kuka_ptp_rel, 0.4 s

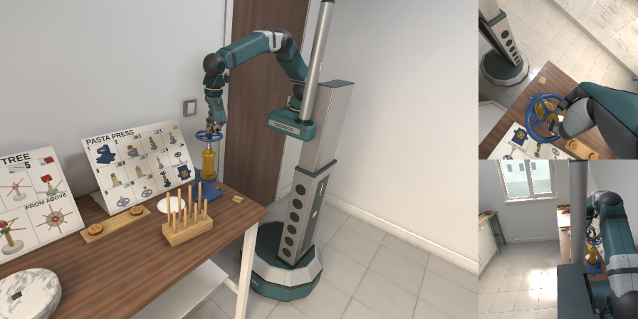R joints -88 44 65 72 -86, 115 589 1181, 60 -7 -80, -79 8 -60, 6, tips 16 33 123, 16 64 126, 6 44 63. Torso joints 792. Base. Camera -586 1224 1528, 58 -68 -45, -73 -68 8

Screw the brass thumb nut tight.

PTP_REL {A1 2.52, A2 4.70, A3 -8.39, A4 3.67, A5 45.48}
GRIP(0.0)
SET_thumb({thumb_x 0.6, thumb_y -2.6, thumb_z 1.1})
SET_index({index_x -1.0, index_y 3.1, index_z 0.6})
